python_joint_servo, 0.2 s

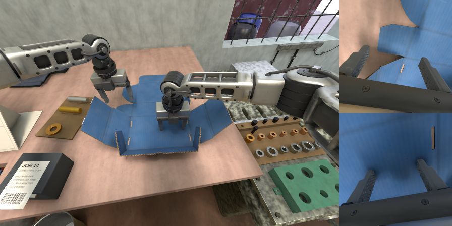R joints 77 13 -97 83 -102 78 -112, 444 -11 15, 1 0 -100, 7 -100 0, 75. L joints 85 35 -95 73 -89 80 -138, 539 205 78, 0 -6 -100, 7 -100 6, 90. Torso joints 449. Base. Head 0 49. Camera 116 0 469, 66 0 -75, 0 -100 0
right.servo_j([1.343, 0.235, -1.696, 1.453, -1.785, 1.367, -1.953])
right.gripper.move(0.075)
left.servo_j([1.483, 0.610, -1.652, 1.268, -1.551, 1.392, -2.413])
left.gripper.move(0.090)
torso.move(0.449)
base.move(0.000, 0.000, 0.000)
head.move(-0.001, 0.849)

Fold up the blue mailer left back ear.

right.servo_j([1.320, 0.233, -1.710, 1.438, -1.795, 1.346, -1.960])
left.servo_j([1.409, 0.593, -1.672, 1.234, -1.594, 1.310, -2.422])
left.gripper.move(0.092)
torso.move(0.448)
